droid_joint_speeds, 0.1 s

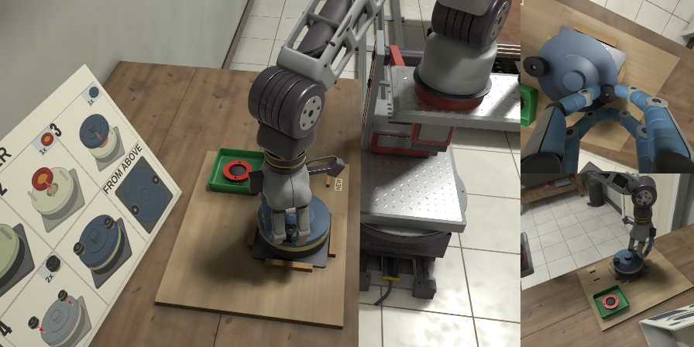R joints 32 41 85 0 54 -54, 840 -333 85, -1 1 -100, 92 38 -1, 16, tips 19 -15 145, 18 16 146, -18 5 141, -18 -5 141. Torso joints 351. Base. Camera 1399 -284 720, -73 -11 -67, -15 99 0

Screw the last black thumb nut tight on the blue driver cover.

[0.02, 0.00, 0.00, 0.02, 0.02, 0.53, 1.00, 0.000, 0.000, 0.000, 0.000, 0.000, 0.000, 0.000, 0.000, 0.000, 0.000, 0.000, 0.000, 0.000, 0.000, 0.000, 0.00]
